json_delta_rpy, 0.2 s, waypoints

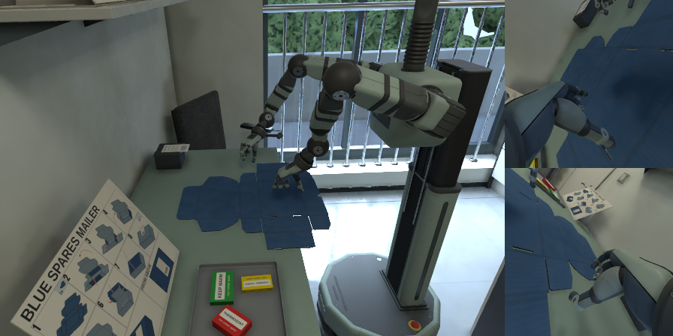R 573 -200 57, 20 29 -94, 66 67 34, 34, tips 14 7 102, 13 70 92, 5 36 63, -9 34 55. L 445 54 71, -2 1 -100, -97 23 2, 60, tips 13 11 103, 13 -88 104, 5 -36 62, -8 -33 56. Base. Camera 599 1022 693, -3 -88 -48, -100 5 -2

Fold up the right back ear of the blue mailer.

{"right": {"position": {"x": 17.0, "y": 2.9, "z": -8.4}, "rotation": {"roll": 2.6, "pitch": -5.3, "yaw": 9.6}, "grip": 0.41, "thumb": {"thumb_x": -1.6, "thumb_y": 0.7, "thumb_z": -9.7}, "index": {"index_x": 0.0, "index_y": 0.1, "index_z": -0.1}, "middle": {"middle_x": 0.2, "middle_y": 0.3, "middle_z": 0.3}, "ring": {"ring_x": -0.1, "ring_y": -0.1, "ring_z": 0.5}}, "left": {"position": {"x": -5.6, "y": -22.7, "z": -17.8}, "rotation": {"roll": -0.4, "pitch": -0.6, "yaw": -1.8}, "thumb": {"thumb_x": -0.1, "thumb_y": -0.3, "thumb_z": 0.1}, "index": {"index_x": 0.2, "index_y": -1.4, "index_z": -0.1}, "middle": {"middle_x": 0.0, "middle_y": 0.1, "middle_z": 0.5}, "ring": {"ring_x": -0.1, "ring_y": 0.5, "ring_z": 0.4}}, "base": {"forward": -0.1, "left": -0.1, "turn_left": 0.0}}
